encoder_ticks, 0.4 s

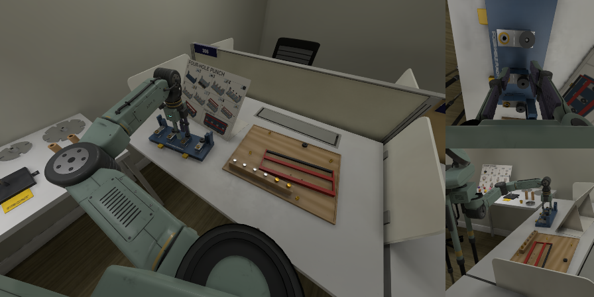R joints -76 96 84 85 -95 -97 91, 706 312 75, -1 0 -100, 98 -18 -1, 38. Torso joints 566. Base. Head 12 48. Camera 233 17 544, 65 14 -74, 21 -98 0
1188,3137,2999,3011,963,942,3081,38,566,0,0,2048,2183,2594

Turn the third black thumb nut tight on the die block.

1186,3133,2989,3095,960,940,3000,38,566,0,0,2048,2183,2594
